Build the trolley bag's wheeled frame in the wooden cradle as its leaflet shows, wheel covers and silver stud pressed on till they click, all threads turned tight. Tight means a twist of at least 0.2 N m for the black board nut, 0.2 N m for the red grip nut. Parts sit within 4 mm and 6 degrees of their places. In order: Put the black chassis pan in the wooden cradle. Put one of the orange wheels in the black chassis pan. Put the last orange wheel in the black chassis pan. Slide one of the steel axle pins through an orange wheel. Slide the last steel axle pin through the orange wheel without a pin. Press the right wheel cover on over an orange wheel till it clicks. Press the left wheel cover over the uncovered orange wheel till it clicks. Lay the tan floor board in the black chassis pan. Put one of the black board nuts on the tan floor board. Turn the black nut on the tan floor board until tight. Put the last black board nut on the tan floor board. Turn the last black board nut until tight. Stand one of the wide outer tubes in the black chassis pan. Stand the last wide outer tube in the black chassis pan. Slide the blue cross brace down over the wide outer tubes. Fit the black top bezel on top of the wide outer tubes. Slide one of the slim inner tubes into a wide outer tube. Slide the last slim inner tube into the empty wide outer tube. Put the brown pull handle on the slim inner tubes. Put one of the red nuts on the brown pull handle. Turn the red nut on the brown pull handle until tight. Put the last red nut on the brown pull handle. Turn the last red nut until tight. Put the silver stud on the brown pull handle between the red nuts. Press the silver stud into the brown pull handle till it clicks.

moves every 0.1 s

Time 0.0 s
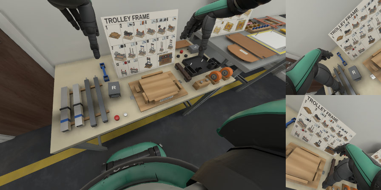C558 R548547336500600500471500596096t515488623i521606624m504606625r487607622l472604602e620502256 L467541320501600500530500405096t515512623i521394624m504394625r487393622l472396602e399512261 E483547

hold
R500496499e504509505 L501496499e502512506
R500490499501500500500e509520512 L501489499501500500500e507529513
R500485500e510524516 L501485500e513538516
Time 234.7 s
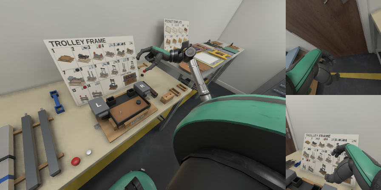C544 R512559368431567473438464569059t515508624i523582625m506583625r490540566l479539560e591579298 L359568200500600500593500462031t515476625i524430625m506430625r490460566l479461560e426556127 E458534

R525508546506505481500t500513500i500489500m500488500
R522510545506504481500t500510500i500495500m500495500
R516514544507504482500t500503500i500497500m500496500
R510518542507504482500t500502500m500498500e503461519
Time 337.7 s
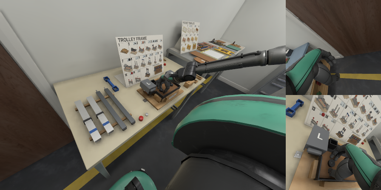C544 R547595364501600501462500593031t513525624i525571625m506571625r490540560l478540555e601496289 L359568200500600500593500462031t515476625i524430625m506430625r490460566l479461560e426557127 E458534

R500498500
R501493500t501500500r500500502l501499504
R501487500r500500502l500500502
R500482500r500500502l500500501
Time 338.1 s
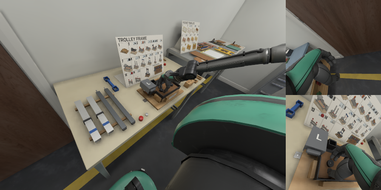C544 R547593364501600501462500593031t514524624i524570625m507570625r490540564l479539559e600494288 L359568200500600500593500462031t515476625i524430625m506430625r490460566l479461560e426557127 E458534

R499480500r500500502
R500480500e498491489
R500482500e504499489
R500489499r500500501e506503493
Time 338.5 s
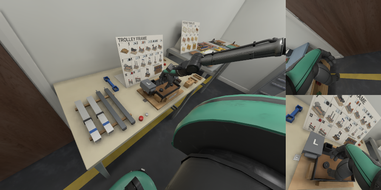C544 R547585364501600501462500593031t514524624i524570625m507570625r490540565l479539559e599490284 L359568200500600500593500462031t515476625i524430625m506430625r490460566l479461560e426557127 E458534

Re503502498
R500500500
hold
Rt501498500i500502500m500502500
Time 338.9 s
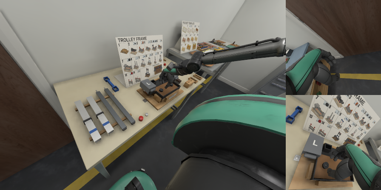C544 R547584364501600501462500593031t514524624i524570625m507570625r490540566l479539559e600491283 L359569200500600500593500462031t515476625i524430625m506430625r490460566l479461560e426557127 E458534

R497495497499496500500t501496500i500503500m500504500
R493488492498492500500
R488481488497487501500
R484477485497483501500
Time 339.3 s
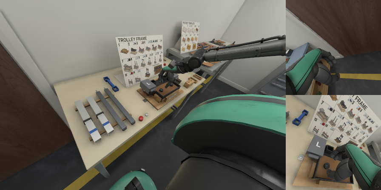C544 R544580361501600498453502588038t515520624i524573625m507573625r490540566l479539559e602492281 L359569200500600500593500462031t515476625i524430625m506430625r490460566l479461560e426557127 E458534

R482475483496481502500
R482474483496481501500
R482474483495480501500
R482474483495480501500
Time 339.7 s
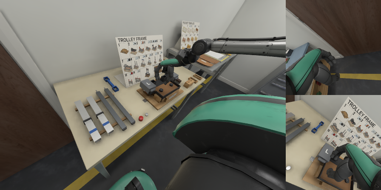C544 R537570354500600493432505573038t515520624i524573625m507574625r490540566l479539559e608501278 L359569200500600500593500462031t515476625i524430625m506430625r490460566l479461560e426557127 E458534

R481475483495481501500
R480477483496481501500
R477481484496481501500
R474487484495481501500
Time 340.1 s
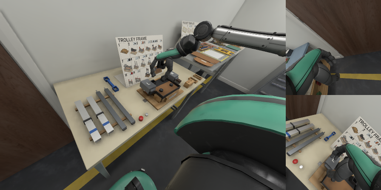C544 R529561347501599488415507552038t515520624i524573625m507574625r490540566l479539559e610507283 L359569200500600500593500462031t515476625i524430625m506430625r490460566l479461560e426557127 E458534

R469495484495481501500
R465502484495481501500
R460510484496481501500
R456516484496481501500
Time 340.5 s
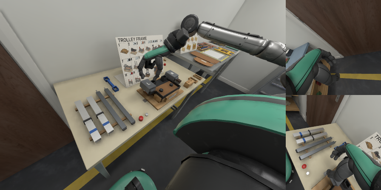C544 R515561340504598482404509527038t515520624i524573625m507574625r490540566l479539559e606516297 L359569200500600500593500462031t515476625i524430625m506430625r490460566l479461560e426557127 E458534

R454519484496481501500
R454520484496481501500
R454520485496481502500
R453520484496481502500
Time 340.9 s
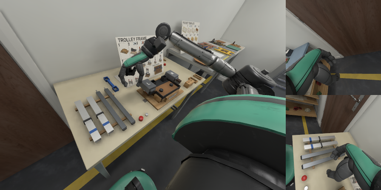C544 R497569334508597478400508500038t515520624i524573625m507574625r490540566l479539559e592541316 L359568200500600500593500462031t515476625i524430625m506430625r490460566l479461560e426557127 E458534

R452519484496481501500
R452520483496481501500
R452520483496481501500
R453520483496481501500
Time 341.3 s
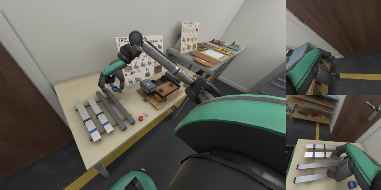C544 R478577327513596474404506473038t515520624i524573625m507574625r490540566l479539559e568560325 L359568200500600500593500462031t515476625i524430625m506430625r490460566l479461560e426557127 E458534

R453520484496481501500e444516507
R453521484496481501500
R454520485497482501500
R455519485497482502500
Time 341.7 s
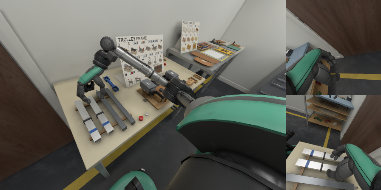C544 R459586320520594473414503448038t515520624i524573625m507574625r490540566l479539559e545565326 L359568199500600500593500462031t515476625i524430625m506430625r490460566l479461560e426557127 E458534

R462516487497485502500
R470513489498488501500
R482508494499493501500
hold
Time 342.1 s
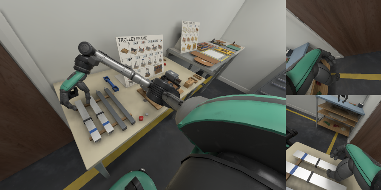C544 R447591315524593473425500434038t515520624i524573625m507574625r490540566l479539559e529566324 L359568200500600500593500462031t515476625i524430625m506430625r490460566l479461560e426557127 E458534

hold
hold
hold
R502512496
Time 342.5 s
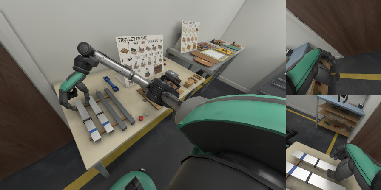C544 R446591316523594473425500434038t515520624i524573625m507574625r490540566l479539559e529566324 L359568200500600500593500462031t515476625i524430625m506430625r490460566l479461560e426557127 E458534

R504524492
R506529491
R505523493
R504518494499500500500
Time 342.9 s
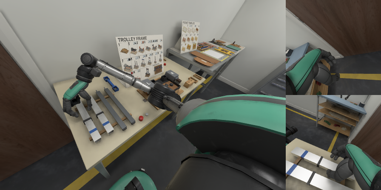C544 R448601313523594473425500434038t515520624i524573625m507574625r490540566l479539559e532571322 L359568200500600500593500462031t515476625i524430625m506430625r490460566l479461560e426557127 E458534

R504515495
R503510497
hold
hold
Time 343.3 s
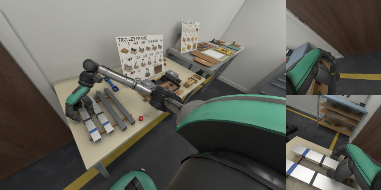C544 R449605311523593473425499434038t515520624i524573625m507574625r490540566l479539559e534573321 L359568200500600500593500462031t515476625i524430625m506430625r490460566l479461560e426557127 E458534

Rt500502500i500497500m500498500
Rt500508500i500495500m500492500
Rt500510500i500495500m500490500
Rt500503500i500495500m500495500
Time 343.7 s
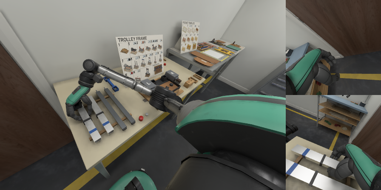C544 R449605311523593473425499434026t515526624i524568625m507567626r490540566l479539559e534573321 L359568200500600500593500462031t515476625i524430625m506430625r490460566l479461560e426557127 E458534

Rt500496500i500495500m499500500
Rt500507498i499497499m499496498
Rt502524493i499492497m499489496r500500498l500500498
Rt504536486i498485494m500483493r500500497
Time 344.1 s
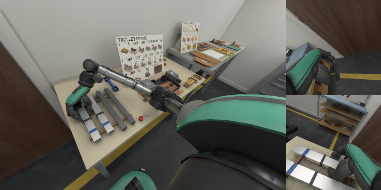C544 R449605311523593473425499434023t515528624i524566625m506566625r490540565l479539558e534573321 L359568200500600500593500462031t515476625i524430625m506430625r490460566l479461560e426557127 E458534

Rt504537484i498481493m499481491r500500497l501500497
Rt504535485r500500497
R500498500t504533486i497482494m499482492r500500497l501501498
R500494500t503531488i497484495m500483493r500500497l500500498
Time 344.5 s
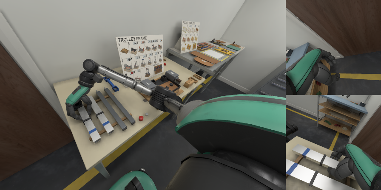C544 R449605311523593473425499434022t515528624i523565625m505565625r491540561l479540555e534573321 L359568200500600500593500462031t515476625i524430625m506430625r490460566l479461560e426557127 E458534

R500489500t503528490i498486496m501486495r500500497l500500498
R500485499t502525491i499488496m500487495r500500497l500500498
R500483499t502522493i499489497m500488496l500501498
R500481500t502520494i499490497m500489496r499501498l500501498
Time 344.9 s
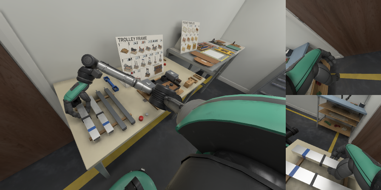C544 R449599311523593473425499434023t515528624i524565625m506565625r491540558l479540553e533571322 L359568200500600500593500462031t515476625i524430625m506430625r490460566l479461560e426557127 E458534

R500482500t502518495i499491497m500490496
R500487500t501517495i499492497m500491496r500501499l500501499
Ri498493498r500502499l500501499
Rt502518495i498492498
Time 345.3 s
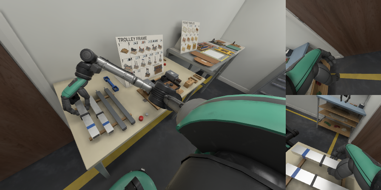C544 R449595311523593473425499434023t515527624i523565625m507565625r490542556l478542551e533570323 L359568200500600500593500462031t515476625i524430625m506430625r490460566l479461560e426557127 E458534

Rt502522493i499491497m499489496
Rt502523493i499489497r500501499
R506495503502500502500m499488496e509496504
R515486510506501505500
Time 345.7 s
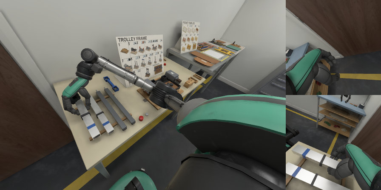C544 R450594312521594475425499434023t515527624i524565625m506565625r490543556l478542551e534569323 L359568200500600500593500462031t515476625i524430625m506430625r490460566l479461560e426557127 E458534

R526476517510501508500
R534470521512501511500
R537467524514500512500t501521493i499490497m500489495
R538466525514500513500
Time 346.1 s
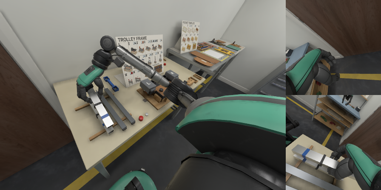C544 R463582322506600492424499435023t515527624i524565625m506565625r490543556l478542551e549565326 L359568200500600500593500462031t515476625i524430625m506430625r490460566l479461560e426557127 E458534

R538466525514500512500t501520494i499491497m500490496
R538466525514501512500
R538466525514501512500
R538467525514500512500
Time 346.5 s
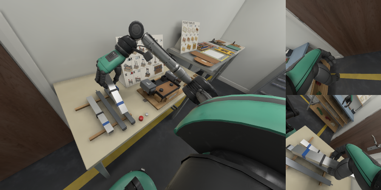C544 R477569333488599512423498436023t515527624i524565625m507565625r490543556l478542551e569558325 L359568200500600500593500462031t515476625i524430625m506430625r490460566l479461560e426557127 E458534

R538468525514500512500e551472485
R537468526514501513500
R533471523512501511500
R526479517509500508500e543449475
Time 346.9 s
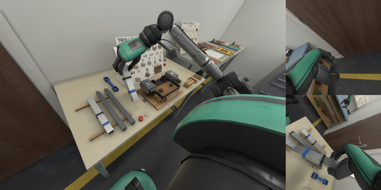C544 R491557344472591530423497436023t515527624i524565625m507565625r490543556l478542551e589546318 L359569200500600500593500462031t515476625i524430625m506430625r490460566l479461560e426557127 E458534

R519484512507499506500e536431471
R516486511507500505500e528427467
R519483513508501507500e520446467
R528477520510502510500e520468465
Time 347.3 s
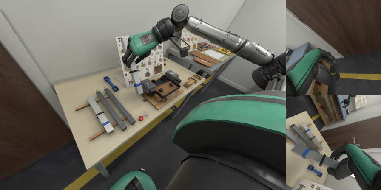C544 R498549349464584540423498436023t515527624i524565625m507565625r490543556l478542551e601520306 L359568200500600500593500462031t515476625i524430625m506430625r490460566l479461560e426557127 E458534

R536472525512501512500
R539475527514501513500
R540484527515500513500e519507471
R540495528515500512500e517520477
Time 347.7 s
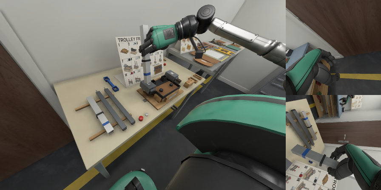C544 R513540361450567556423496436023t515527624i524565625m507565625r490543556l478542551e609517292 L359568200500600500593500462031t515476625i524430625m506430625r490460566l479461560e426557127 E458534

R540505528515500512500e516531481
R541517528515500511500e513535484
R540523526515500511500e510534486
R534526522513499509500e506533491
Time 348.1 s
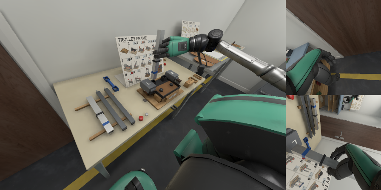C544 R529546372442545567424497436023t515527624i524565625m507565625r490543556l478542551e615529285 L359568199500600500593500462031t515476625i524430625m506430625r490460566l479461560e426557127 E458534

R525525517510499507500e503530495
R514524510e501524497
R506520504502500501500e500516498
R501512501
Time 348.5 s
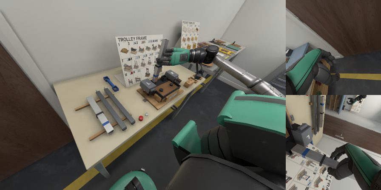C544 R535554376439537570424498435023t515527624i524565625m507565625r490543556l478542551e615539284 L359568199500600500593500462031t515476625i524430625m506430625r490460566l479461560e426556127 E458534

hold
hold
hold
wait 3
R500499499t502521494i499492498m499489496
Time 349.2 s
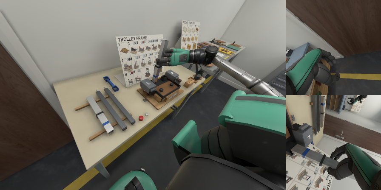C544 R534555376439538570424499435023t515527624i524565625m507565625r490543556l478542551e615540284 L359568199500600500593500462031t515476625i524430625m506430625r490460566l479461560e426557127 E458534

hold
hold
R498497501503500500500
R497495503506500501500t501519494
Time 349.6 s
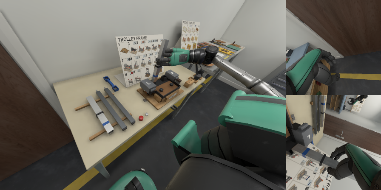C544 R534554376439536571424500435023t516527624i524565625m506565625r490543556l478542551e615540283 L359568199500600500593500462031t515476625i524430625m506430625r490460566l479461560e426557127 E458534

Ri499492498e500506499
Rm500490496
hold
Rt500518495
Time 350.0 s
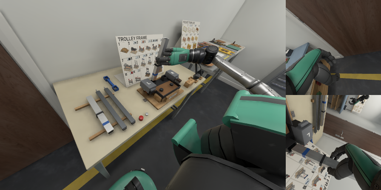C544 R534553376439533572424501435023t516527624i524565625m507565625r490543556l478542551e615541283 L359568199500600500593500462031t515476625i524430625m506430625r490460566l479461560e426557127 E458534

hold
R500500500
R501503500
R501505501e500507499
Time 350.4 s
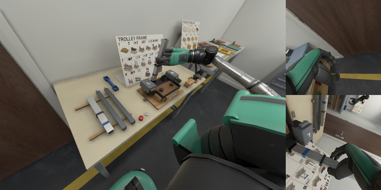C544 R534554376439533572424501435023t516527624i524565625m507565625r490543556l478542551e615541283 L359568199500600500593500462031t515476625i524430625m506430625r490460566l479461560e426557127 E458534

R501507501e499510501
R500507500e499509501
R500508500e500506500
R500507499i499493498e500504500
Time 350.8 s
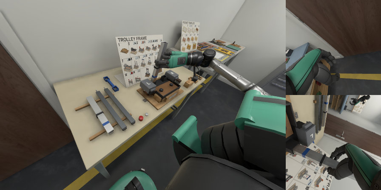C544 R534557377439533572424501435023t516527624i524565625m507565625r490543556l478542551e615545284 L359568199500600500593500462031t515476625i524430625m506430625r490460566l479461560e426556127 E458534

Re500502500
hold
hold
R500507500501500500500e498507499
R499515500e498512499
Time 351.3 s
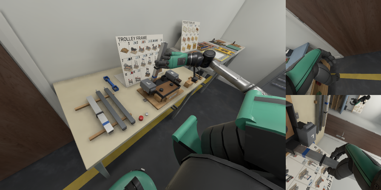C544 R534558376439533572424502435023t516527624i524565625m507565625r490543556l478542551e615546283 L359568199500600500593500462031t515476625i524430625m506430625r490460566l479461560e426557127 E458534

R499518500e498514498
R500514500e498509500
Re499506499
R500503500
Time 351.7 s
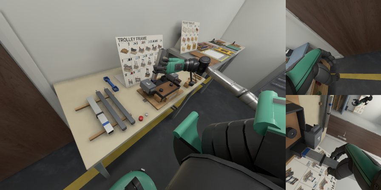C544 R534565377439533572424502435023t516527624i524565625m507565625r490543556l478542551e614551283 L359568200500600500593500462031t515476625i524430625m506430625r490460566l479461560e426557127 E458534

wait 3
Rt500509498i499497499m499495498
Rt500501500i500499500m500499500
Rt500499500i500501500m500501500
Rt500499500i500502500m500502500
Rt500499500i500502500m500502500
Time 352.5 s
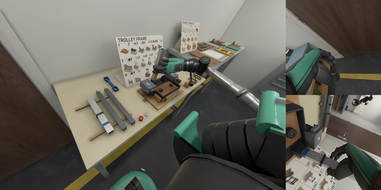C544 R534565377439533572424502435027t515525625i524567625m506567625r490543556l478542551e614551283 L359569200500600500593500462031t515476625i524430625m506430625r490460566l479461560e426557127 E458534

Rt500498500i500503500m500503500
R500500500t500492500i500508500m500508500r500500503l500499503
Rt500492500i500509500m500509500r500499503
Rr500498507l501498506
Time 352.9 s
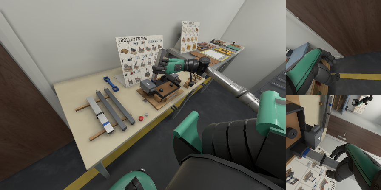C544 R534565377439533572424502435043t515518625i524576625m506576625r490542559l478541554e614551283 L359569200500600500593500462031t515476625i524430625m506430625r490460566l479461560e426557127 E458534

Rr500499504
Rr500500504l500500503
Rr500500502l500500502
R502498498r500500502
R505495494r500500502
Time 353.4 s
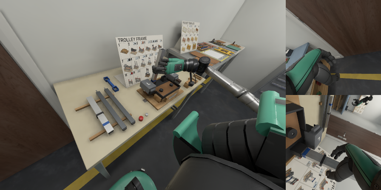C544 R534565377439533572424502435046t515516625i524577625m506577626r490541564l479539558e614551283 L359569200500600500593500462031t515476625i524430625m506430625r490460566l479461560e426557127 E458534

R507492491l500500501e501507492
R508491490r500499501e501509490
R508489491r500499501e501507491
R507486491e501503493
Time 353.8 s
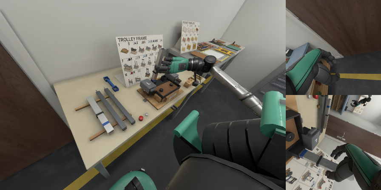C544 R537561373439533572424502435046t515516625i524577625m506577626r490540566l478539559e615553279 L359568200500600500593500462031t515476625i524430625m506430625r490460566l479461560e426557127 E458534

R506487493
hold
hold
hold
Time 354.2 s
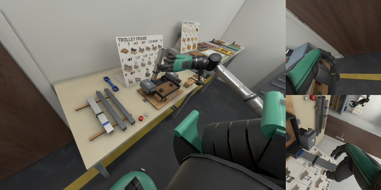C544 R538558371439533572424502435046t515516625i524577625m506577626r490540566l478539559e615554277 L359568200500600500593500462031t515476625i524430625m506430625r490460566l479461560e426557127 E458534

hold
R499489491497499496500t500503500i499498500m500498500
R497479481493499492500t500506499m500497499
R491476473489499488500t500502500m500498500
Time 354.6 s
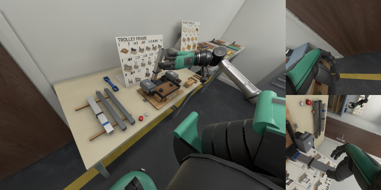C544 R538553366441541569425503434040t515520624i523575625m506575625r490540566l478539559e615551277 L359568200500600500593500462031t515476625i524430625m506430625r490460566l479461560e426557127 E458534

R485481471486499486500i500499500
R476492473485499486500
R469503477484500487500
R462512480484500487500
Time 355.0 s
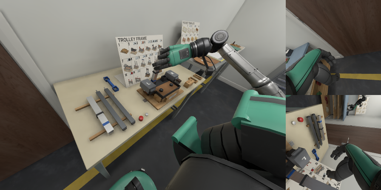C544 R528552356451565558426503433041t515519625i523575625m506575625r490540566l478539559e616543282 L359568200500600500593500462031t515476625i524430625m506430625r490460566l479461560e426557127 E458534

R459517481484500487500
R457520481484500488500
R457521482484500488500
R457521482484500488500
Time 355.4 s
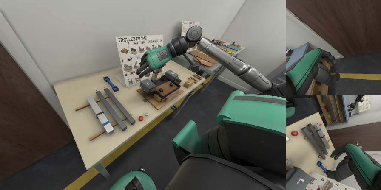C544 R511561348464584541426501432041t515519625i523575625m506575625r490540566l478539559e610536296 L359568200500600500593500462031t515476625i524430625m506430625r490460566l479461560e426557127 E458534

R458521483484500488500
R458522482484500488500
R457522482484500487500
R457522483484500487500
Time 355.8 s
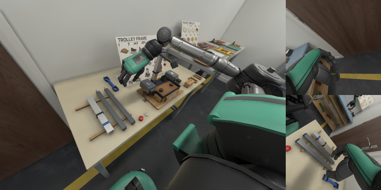C544 R494571340481596520426499432041t515519625i523575625m506575625r490540566l478539559e596534313 L359568200500600500593500462031t515476625i524430625m506430625r490460566l479461560e426557127 E458534

R457522483484501488500
R457522483484501488500e452499531
R457522483484500488500e447499528
R456521485485500488500e444500524
